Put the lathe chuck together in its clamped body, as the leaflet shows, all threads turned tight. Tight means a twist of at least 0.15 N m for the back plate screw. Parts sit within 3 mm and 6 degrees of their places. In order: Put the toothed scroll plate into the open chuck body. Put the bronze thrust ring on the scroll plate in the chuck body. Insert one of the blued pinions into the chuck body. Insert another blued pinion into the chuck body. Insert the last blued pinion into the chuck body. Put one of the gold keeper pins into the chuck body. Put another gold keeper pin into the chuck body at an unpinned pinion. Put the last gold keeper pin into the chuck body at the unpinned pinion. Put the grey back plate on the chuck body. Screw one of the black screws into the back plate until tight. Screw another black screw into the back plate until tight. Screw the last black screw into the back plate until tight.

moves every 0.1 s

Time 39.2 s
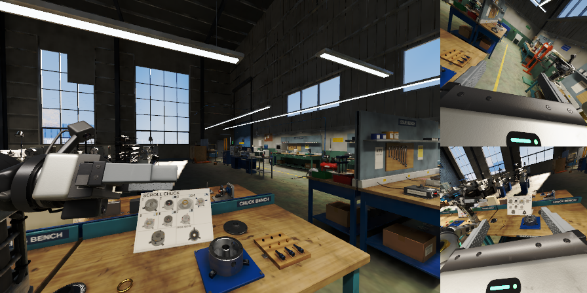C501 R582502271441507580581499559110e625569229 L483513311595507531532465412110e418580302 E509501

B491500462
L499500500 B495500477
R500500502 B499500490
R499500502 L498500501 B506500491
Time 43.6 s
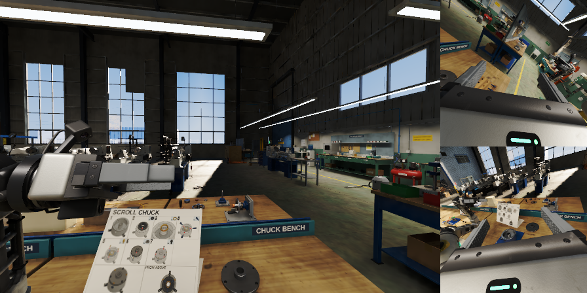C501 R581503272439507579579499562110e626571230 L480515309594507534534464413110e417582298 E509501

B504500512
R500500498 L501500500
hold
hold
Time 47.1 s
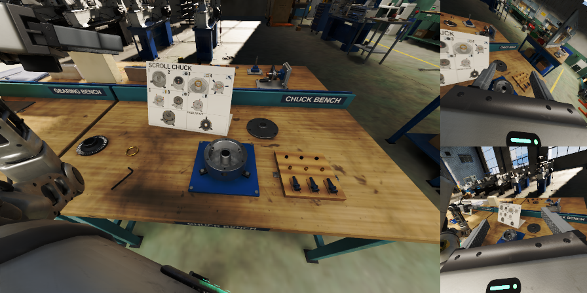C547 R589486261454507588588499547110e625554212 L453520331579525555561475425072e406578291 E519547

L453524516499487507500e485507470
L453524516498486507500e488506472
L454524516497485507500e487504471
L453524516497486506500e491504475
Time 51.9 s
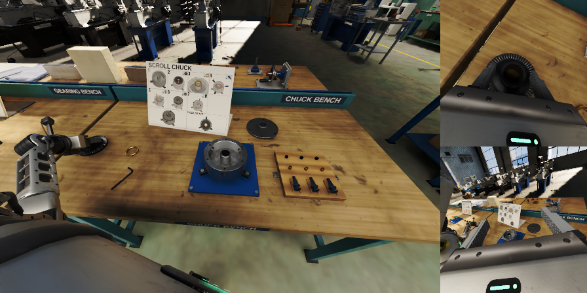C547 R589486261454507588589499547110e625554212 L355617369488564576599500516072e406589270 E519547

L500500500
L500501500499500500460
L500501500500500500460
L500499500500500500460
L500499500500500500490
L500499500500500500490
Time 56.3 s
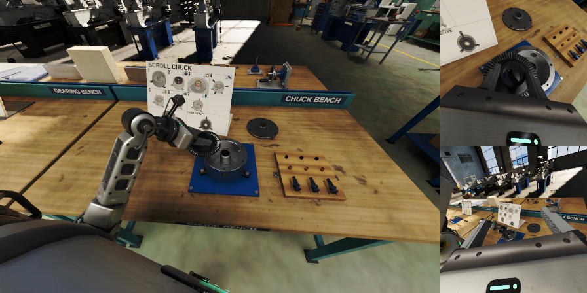C547 R589486261454507588589499546110e625554212 L491590344562566543558500418053e429600272 E519547

L541497491500510499500
L533499492501508499500
L525501494501506499500
L514504497500504499500
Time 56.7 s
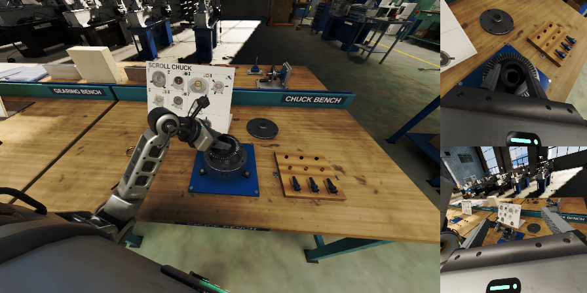C547 R589486261454507588589499546110e625554212 L506591340567565535547500412053e435600276 E519547

L505506498
L501504499
L500499499
hold
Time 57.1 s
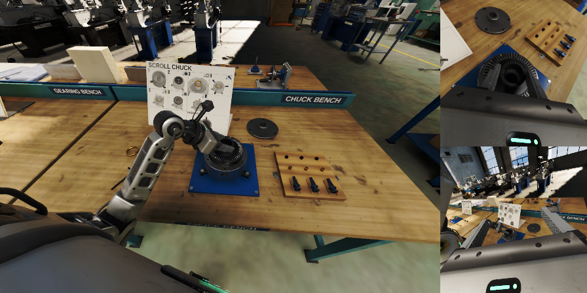C547 R589486261454507588589499546110e625554212 L508593340568565534545499411053e436600275 E519547

hold
hold
L499500499501500499500
L499502499
L498503499501500500500
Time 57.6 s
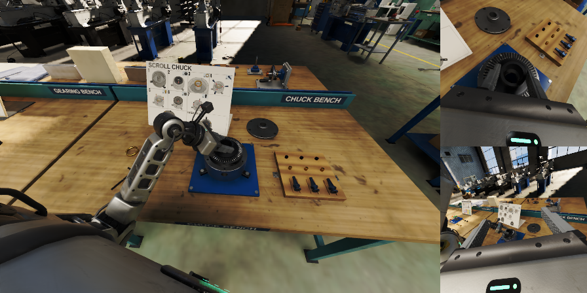C547 R589486261454507588589499547110e625554212 L508594340568565535545500411053e435600274 E519547

L499503499
L499504498
L500503499
L499503500
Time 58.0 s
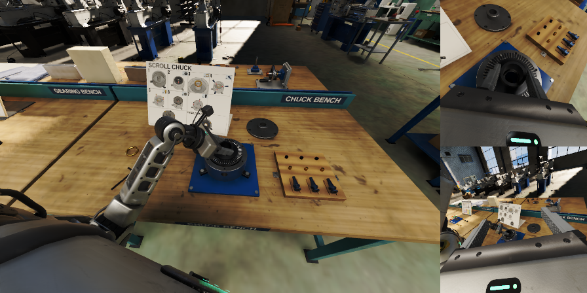C547 R589486261454507588589499547110e625554212 L508597340568565535545500411053e434601273 E519547

L499503499
L499503499
L499504499
L499506499e503502496
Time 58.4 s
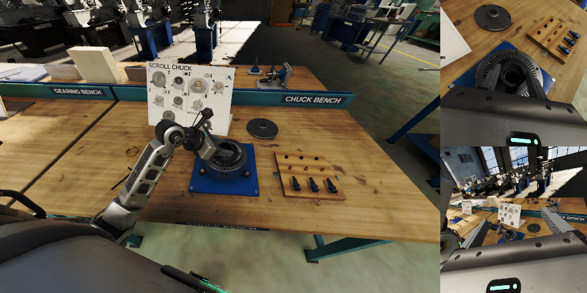C547 R589486261454507588589499546110e625554213 L507599340568565535545501411054e434601272 E519547

L500508500
L501503500
L500501500
L500502500
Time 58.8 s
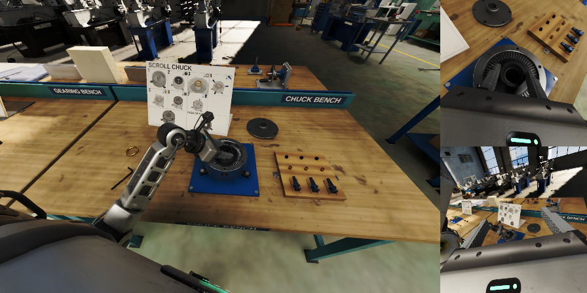C547 R589486261454507588589499547110e625554212 L508602340567565535545500411053e434602270 E519547

L499503500
L499503500501500499500
L499503500
L500502500
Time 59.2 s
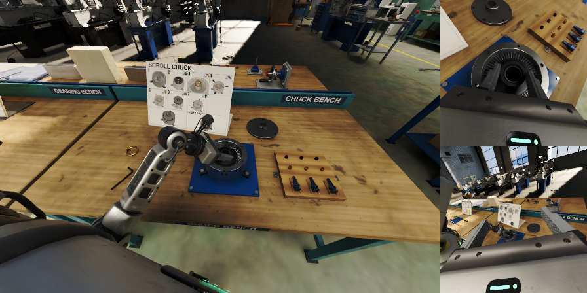C547 R589486261454507588589499546110e625554212 L507604340568565535545500411053e434602268 E519547

L499503500
L499503500
L499504499
L499503500
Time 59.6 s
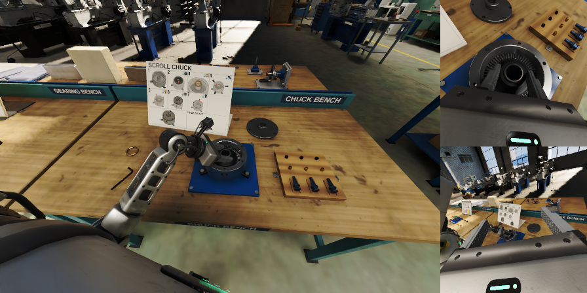C547 R589486261454507588589499546110e625554212 L507607340568565535545500411053e433602267 E519547

L499503500
L499503500
L499503500
L499504499
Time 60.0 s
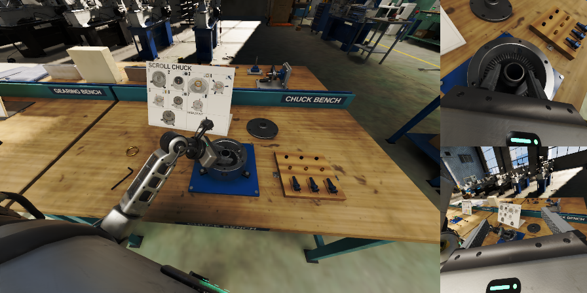C547 R589486261454507588589499547110e625554213 L508608340568564535545501411053e433602266 E519547

hold
hold
L499505500
L499507500
L499509500
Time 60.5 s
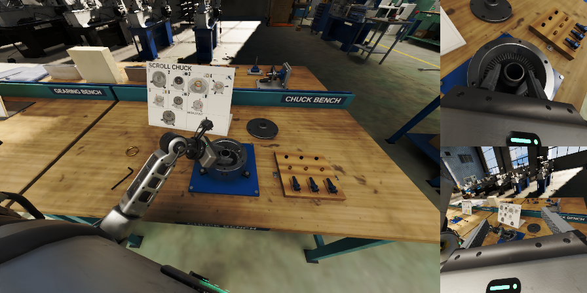C547 R589486261454507588589499547110e625554213 L508608340569563535545501411053e433602266 E519547

L499510500
L499511500
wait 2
L499507500
L499502499
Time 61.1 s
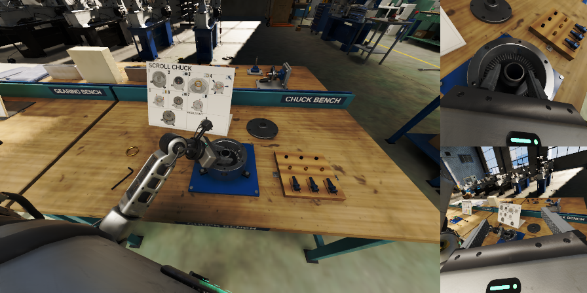C547 R589486261454507588589499547110e625554213 L508608340569563535545501411053e433602266 E519547

L499496500
L499491500
L499486500
L499482500
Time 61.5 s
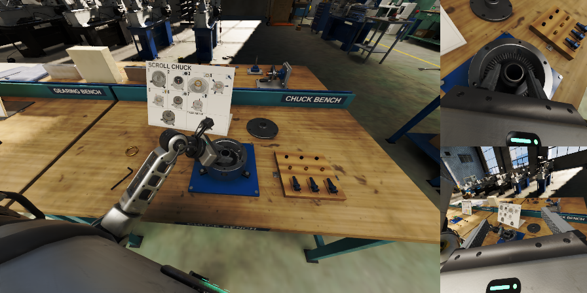C547 R589486261454507588589499547110e625553212 L507606340568565534545500411054e433602268 E519547

L499483500
L500484500e505500505
L500485500
L499487500
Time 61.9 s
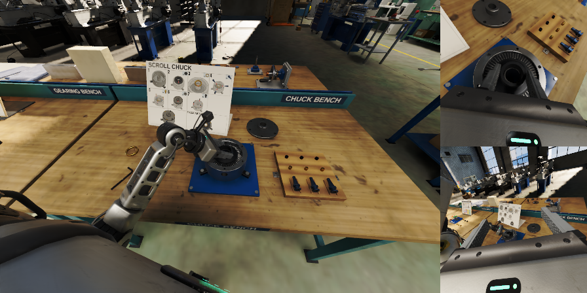C547 R589486261454507588589499547110e625553212 L507600340568565535545500411054e434602270 E519547

L499492500
hold
hold
L500496500
L500494500
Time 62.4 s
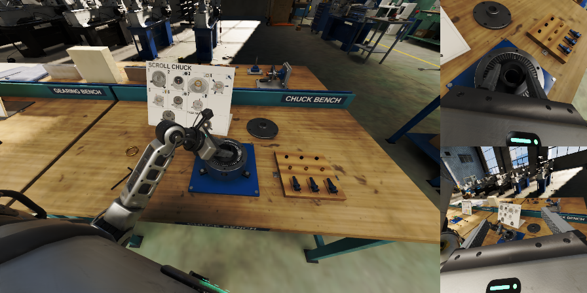C547 R589486261454507588589499546110e625553212 L507599340568565535545500411053e434601271 E519547

L500493500
hold
L500499500
L500502500
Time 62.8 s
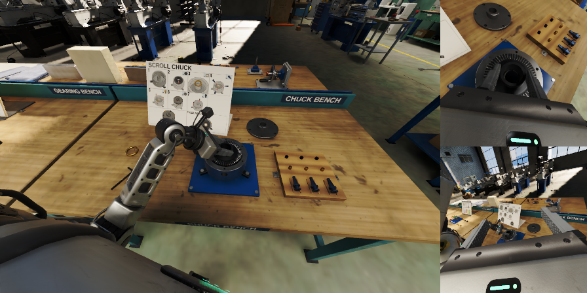C547 R589486261454507588589499546110e625553212 L508598340568565535545500411053e435601272 E519547

L500504499
L500503499
L500503499
L500503500
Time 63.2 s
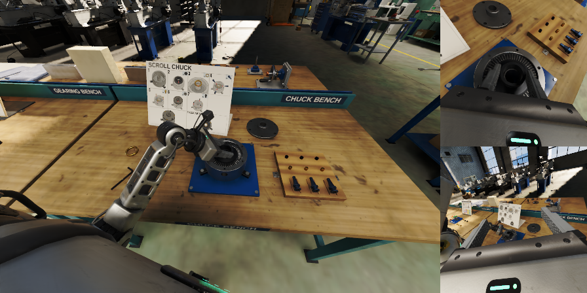C547 R589486261454507588589499547110e625553212 L508601340568565535545501411053e434601270 E519547

L499504500
L499503500
L499504500
L499503500
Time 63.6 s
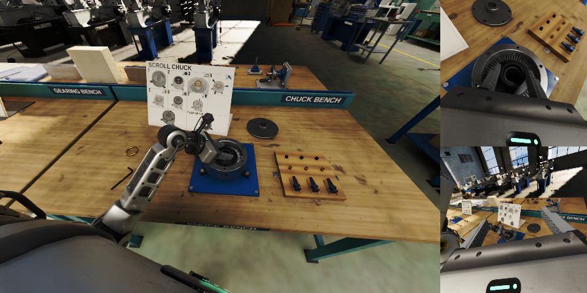C547 R589486261454507588589499547110e625554212 L508603340568565535545500411053e434602269 E519547

L499503500
L500503500
L500504500
L500504500
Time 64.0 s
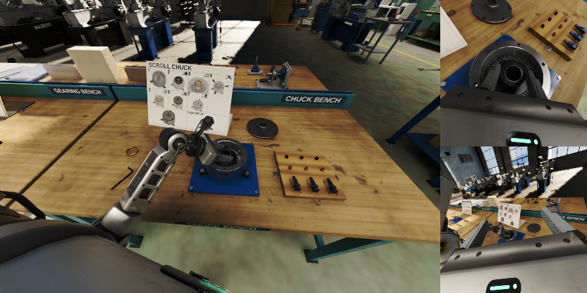C547 R589486261454507588589499547110e625554212 L508606340568565535545501411053e433602268 E519547

L500503500
L500503500
L500503500
L500504500
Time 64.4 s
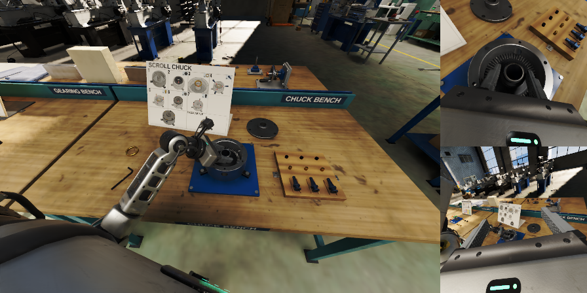C547 R589486261454507588589499547110e625554212 L508607340568564535545501411053e433602267 E519547

L500506500
hold
hold
L500507500
L500509500
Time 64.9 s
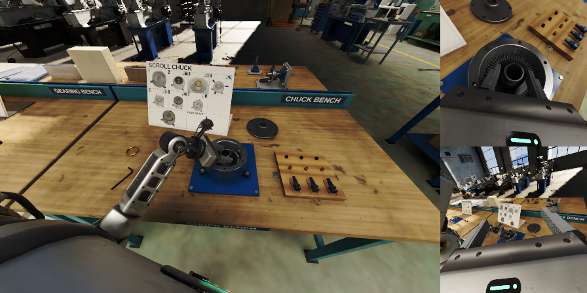C547 R589486261454507588589499546110e625554213 L508607340569563535545501411053e433602267 E519547

L500511500
L500514500
L500516500
hold
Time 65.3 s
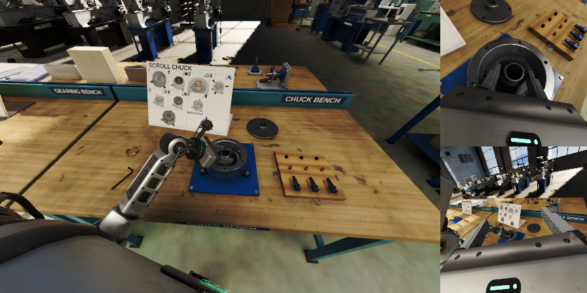C547 R589486261454507588589499546110e625554213 L508608340570562536545501411053e433602266 E519547

hold
hold
L499505500
L499502500498500503513
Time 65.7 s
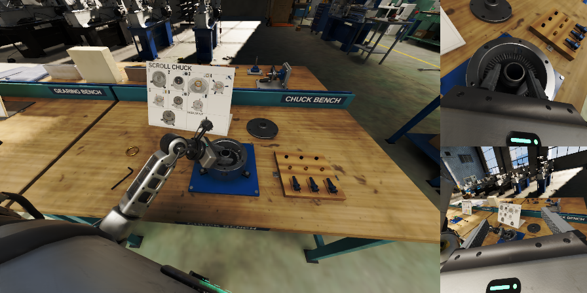C547 R589486261454507588589499546110e625554213 L508609340569563535545500411053e433602266 E519547

L499501500
L499500500
hold
L500500499500500501500
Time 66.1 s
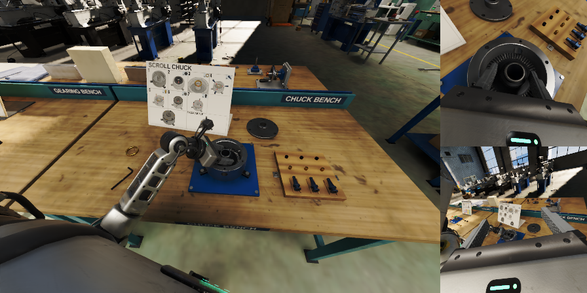C547 R589486261454507588589499547110e625553212 L508608340568564535545500411066e433602267 E519547

L500492500e504500502
L500483500
L499478500
L495478501500499500500
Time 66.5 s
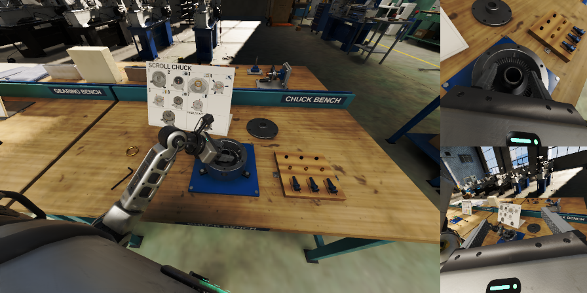C547 R589486261454507588589499546110e625554212 L507602340568565535545501411066e434602270 E519547

L484482503500495500500
L472488506500492500503
L460494508500489499500e485499488
L452498510500487499500e483500481
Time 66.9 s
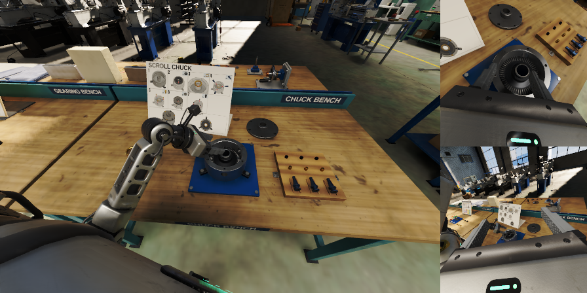C547 R589486261454507588589499547110e625554212 L496596343564564542555500417069e429601268 E519547

L449501511501486499500e482498479
L449502511501486499500e484498479
L449504510501486499500e487498479
L449505510500486500500e489497480
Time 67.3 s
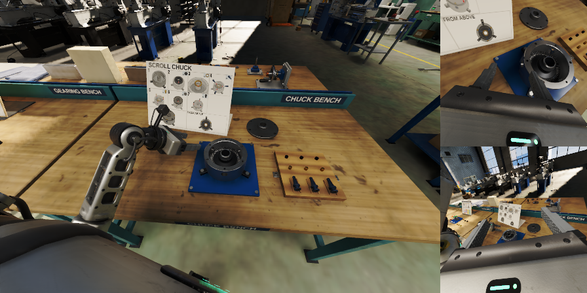C547 R589486261454507588589499547110e625554212 L473597347555563556571500430069e422600259 E519547

L449506510500486500500e491497482
L449507510501486500500e493498484
L448508510501486499500e495499486
L448508510501486499500
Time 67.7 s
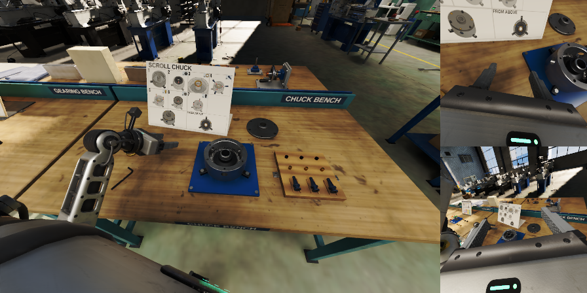C547 R589486261454507588589499547110e625554212 L450600352542562567585500447069e419599252 E519547

L449508510501486500500
L449508510501486500500
L449509510501486500500
L449510509501486500500
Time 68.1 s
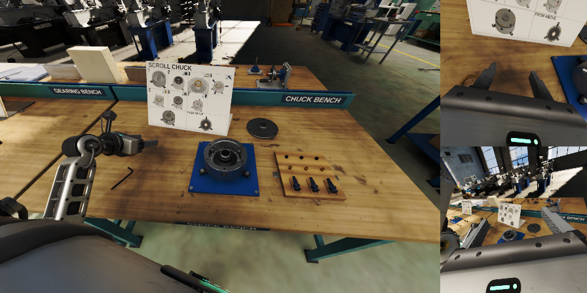C547 R589486261454507588589499547110e625554212 L428603357528560575594500466069e417598249 E519547

L451511508501486500500
L456512507501488500500e503501502
L464513506501490500500
L473514505500492500500
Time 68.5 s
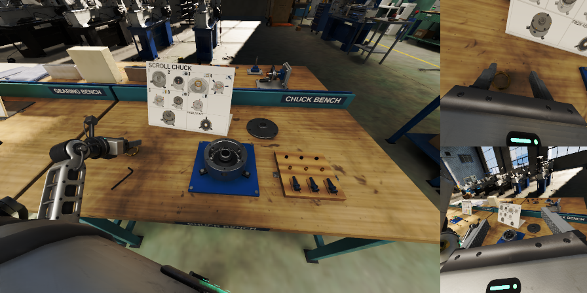C547 R589486261454507588589499547110e625554212 L408609360514559580599500483069e417598249 E519547

L485513503
L494511501500498501500
L499507500
hold
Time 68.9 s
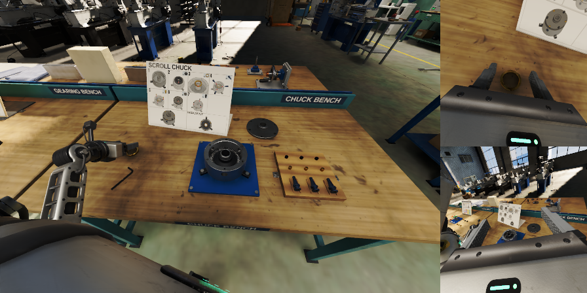C547 R589486261454507588589499547110e625554212 L404613361510559580599500488069e418598249 E519547

hold
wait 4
L500501500
hold
hold
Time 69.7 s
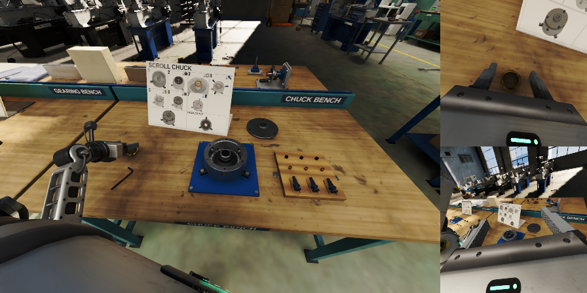C547 R589486261454507588589499547110e625554213 L404614361510559580599500488069e418599249 E519547

hold
L501506499
L501512499
L500515499
